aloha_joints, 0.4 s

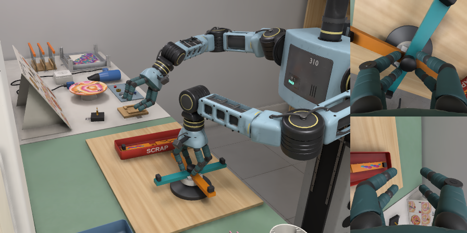R joints 63 72 -65 112 60 -46 40, 593 -273 200, 73 23 -65, 66 0 75, 40, tips 19 -28 131, 19 28 131, -19 28 131, -19 -28 131. L joints 76 14 -83 80 -104 91 9, 488 8 90, 0 0 -100, 54 -84 0, 25, tips 19 21 131, 19 -21 131, -19 -20 131, -19 20 131. Torso joints 687. Base. Camera 868 852 697, -32 -84 -43, -94 35 2
[1.323, 0.242, -1.447, 1.403, -1.817, 1.591, 0.149, 0.23, 0.019, 0.021, 0.131, 0.019, -0.021, 0.131, -0.019, -0.020, 0.131, -0.019, 0.020, 0.131, 1.103, 1.256, -1.140, 1.956, 1.053, -0.805, 0.706, 0.36, 0.019, -0.028, 0.131, 0.019, 0.028, 0.131, -0.019, 0.028, 0.131, -0.019, -0.028, 0.131, 0.687, 0.000, 0.000, 0.000]

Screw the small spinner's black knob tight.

[1.278, 0.235, -1.389, 1.402, -1.869, 1.630, 1.125, 0.22, 0.019, 0.020, 0.131, 0.019, -0.021, 0.131, -0.019, -0.021, 0.131, -0.019, 0.021, 0.131, 1.103, 1.256, -1.140, 1.956, 1.053, -0.804, 0.706, 0.36, 0.019, -0.028, 0.131, 0.019, 0.029, 0.131, -0.019, 0.029, 0.131, -0.019, -0.028, 0.131, 0.687, 0.000, 0.000, 0.000]
